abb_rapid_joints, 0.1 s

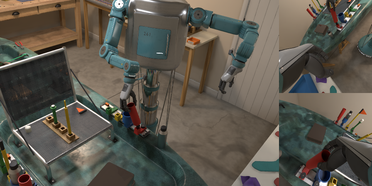R joints 38 7 -49 82 12 -85 83, 503 -31 195, -7 34 -94, 85 -48 -24, 39, tips 15 19 124, 24 72 125, 6 73 125. L joints 36 85 -39 102 94 -71 -26, 364 459 336, -24 20 -95, -73 61 31, 40, tips 15 -19 124, 24 -74 125, 6 -74 126. Torso joints 556. Base. Camera 1637 217 1066, -82 -15 -55, -22 97 6
T_ROB_R: MoveAbsJ [38.0,6.8,-48.6,82.0,11.9,-84.7,82.5], vmax, fine, tool0;
T_ROB_R: g_MoveTo 38.9;
T_ROB_R: Set_thumb [15.1,18.9,124.2];
T_ROB_R: Set_index [24.3,72.4,125.1];
T_ROB_R: Set_middle [6.5,73.2,125.0];
T_ROB_L: MoveAbsJ [36.2,85.1,-38.8,102.0,93.6,-70.7,-26.3], vmax, fine, tool0;
T_ROB_L: g_MoveTo 39.8;
T_ROB_L: Set_thumb [15.4,-19.2,124.4];
T_ROB_L: Set_index [23.5,-74.2,125.4];
T_ROB_L: Set_middle [6.0,-73.8,125.6];
Set_torso [556.2];
Set_base [0.0,0.0,0.0];

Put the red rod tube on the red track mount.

T_ROB_R: MoveAbsJ [37.4,6.9,-48.7,81.3,11.5,-83.4,82.6], vmax, fine, tool0;
T_ROB_R: g_MoveTo 24.2;
T_ROB_R: Set_thumb [15.9,31.0,122.0];
T_ROB_R: Set_index [22.7,66.2,124.0];
T_ROB_R: Set_middle [6.3,66.5,123.2];
T_ROB_L: g_MoveTo 39.7;
T_ROB_L: Set_thumb [15.5,-19.8,124.0];
T_ROB_L: Set_index [23.6,-74.2,125.4];
T_ROB_L: Set_middle [6.0,-73.2,125.1];
